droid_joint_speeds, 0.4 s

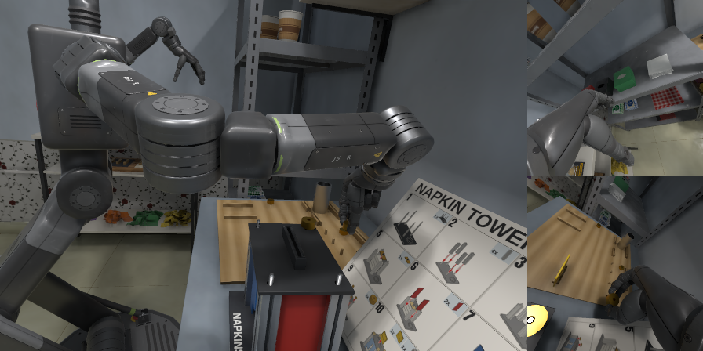R joints 49 72 -40 70 109 -79 -68, 450 -494 154, 0 0 -100, 53 85 0, 18, tips 15 30 124, 23 63 125, 6 63 126, -10 43 56, -22 42 50. L joints -5 89 48 116 91 -95 25, 339 425 400, 0 0 -100, -100 0 0, 96, tips 15 12 123, 21 -106 124, 4 -106 125, -13 -107 122, -28 -104 102. Torso joints 337. Base. Camera 39 -859 399, 46 83 -30, 88 -46 9

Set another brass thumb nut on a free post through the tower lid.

[-0.23, 0.42, 0.13, -0.16, 0.36, -0.20, -0.39, 0.98, 0.000, 0.000, 0.000, 0.000, 0.000, 0.000, 0.000, 0.000, 0.000, 0.000, 0.000, 0.000, 0.000, 0.000, 0.000, 0.00, 0.00, 0.00, 0.00, 0.00, 0.00, 0.00, 0.00, 0.000, 0.000, 0.000, 0.000, 0.000, 0.000, 0.000, 0.000, 0.000, 0.000, 0.000, 0.000, 0.000, 0.000, 0.000, 0.000, 0.000, 0.000, 0.000]
